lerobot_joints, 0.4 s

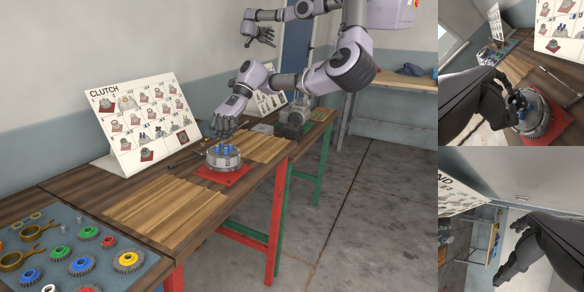R joints 71 -4 17 104 97 -152, 643 -365 338, -59 -67 -45, 68 -71 16, 96, tips 15 -12 123, 26 105 124, 5 106 125, -16 106 122, -40 102 103. L joints -35 43 119 -1 -89 109, 255 523 129, 1 1 -100, -8 -100 -1, 11, tips 15 -28 109, 22 -61 110, 5 -45 62, -12 -43 56, -28 -40 51. Torso joints 599. Base. Camera -322 1226 492, 59 -70 -40, -76 -65 2
{"right_j1.pos": 71.5, "right_j2.pos": -3.9, "right_j3.pos": 16.9, "right_j4.pos": 104.1, "right_j5.pos": 96.6, "right_j6.pos": -152.1, "right_grip.pos": 100, "right_thumb_x.pos": 15.0, "right_thumb_y.pos": -12.1, "right_thumb_z.pos": 123.1, "right_index_x.pos": 25.9, "right_index_y.pos": 105.4, "right_index_z.pos": 124.4, "right_middle_x.pos": 5.0, "right_middle_y.pos": 106.3, "right_middle_z.pos": 125.3, "right_ring_x.pos": -16.1, "right_ring_y.pos": 106.2, "right_ring_z.pos": 121.7, "right_little_x.pos": -39.7, "right_little_y.pos": 102.0, "right_little_z.pos": 103.2, "left_j1.pos": -34.8, "left_j2.pos": 42.8, "left_j3.pos": 118.7, "left_j4.pos": -1.3, "left_j5.pos": -88.7, "left_j6.pos": 109.3, "left_grip.pos": 11, "left_thumb_x.pos": 14.7, "left_thumb_y.pos": -27.6, "left_thumb_z.pos": 108.5, "left_index_x.pos": 22.2, "left_index_y.pos": -61.4, "left_index_z.pos": 110.2, "left_middle_x.pos": 5.0, "left_middle_y.pos": -45.1, "left_middle_z.pos": 62.2, "left_ring_x.pos": -11.8, "left_ring_y.pos": -42.8, "left_ring_z.pos": 55.7, "left_little_x.pos": -27.7, "left_little_y.pos": -39.9, "left_little_z.pos": 51.1, "t1.pos": 598.9, "forward.pos": 0.0, "left.pos": 0.0, "turn_left.pos": 0.0}

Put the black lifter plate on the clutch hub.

{"right_j1.pos": 71.5, "right_j2.pos": -3.9, "right_j3.pos": 16.9, "right_j4.pos": 104.0, "right_j5.pos": 96.6, "right_j6.pos": -152.1, "right_grip.pos": 100, "right_thumb_x.pos": 15.0, "right_thumb_y.pos": -12.0, "right_thumb_z.pos": 123.1, "right_index_x.pos": 25.9, "right_index_y.pos": 105.4, "right_index_z.pos": 124.4, "right_middle_x.pos": 5.0, "right_middle_y.pos": 106.3, "right_middle_z.pos": 125.3, "right_ring_x.pos": -16.1, "right_ring_y.pos": 106.2, "right_ring_z.pos": 121.8, "right_little_x.pos": -39.7, "right_little_y.pos": 102.0, "right_little_z.pos": 103.2, "left_j1.pos": -33.2, "left_j2.pos": 39.2, "left_j3.pos": 114.8, "left_j4.pos": -3.8, "left_j5.pos": -86.4, "left_j6.pos": 107.5, "left_grip.pos": 0, "left_thumb_x.pos": 16.8, "left_thumb_y.pos": -36.3, "left_thumb_z.pos": 105.2, "left_index_x.pos": 21.2, "left_index_y.pos": -53.2, "left_index_z.pos": 105.9, "left_middle_x.pos": 5.0, "left_middle_y.pos": -45.1, "left_middle_z.pos": 62.2, "left_ring_x.pos": -11.6, "left_ring_y.pos": -42.3, "left_ring_z.pos": 55.8, "left_little_x.pos": -27.3, "left_little_y.pos": -39.5, "left_little_z.pos": 51.3, "t1.pos": 599.0, "forward.pos": -0.3, "left.pos": -0.1, "turn_left.pos": 0.0}
